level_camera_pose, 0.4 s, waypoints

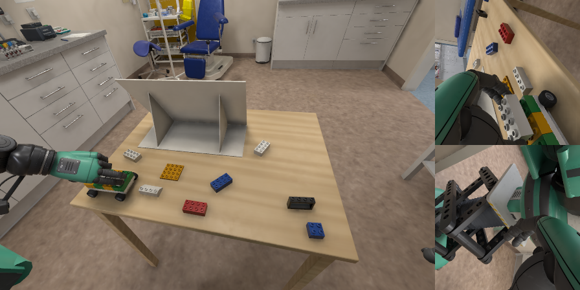R 212 250 26, -43 88 21, -44 0 -90, 76, tips 15 1 124, 24 92 125, 6 92 125, -10 40 66, -21 39 60. L -342 407 329, 9 85 52, -98 -1 19, 58, tips 15 -12 124, 24 -85 126, 6 -85 125, -10 -42 56, -22 -42 51. Base. Head 20 32. Camera 490, -5 68 73, 100 7 0
R553562257457588521456500410076t500500500i500500500m500500500r500500500l500500500 L415602332509585552402499519058t500500500i500500500m500500500r500500500l500500500 B500500500 E500500

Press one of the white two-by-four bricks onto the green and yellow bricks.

Rm500501500l500500499 L414603332509584553402499519043t502470494i499515499m500516497r500501501 E499500
